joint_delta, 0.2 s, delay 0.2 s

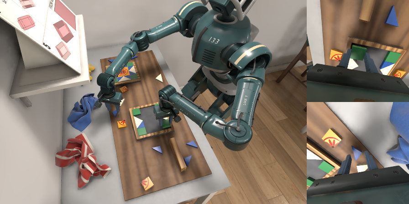R joints 80 2 -87 42 -99 84 -12, 596 -42 50, 0 0 -100, 78 -62 0, 41. L joints 77 45 -90 117 77 -87 -26, 386 155 61, 0 0 -100, 99 -16 0, 40. Torso joints 331. Base. Camera 652 602 842, -26 -58 -77, -91 42 -1

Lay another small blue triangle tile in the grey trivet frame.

R484490492479495486491500 L488500494497486510505490 B500500500
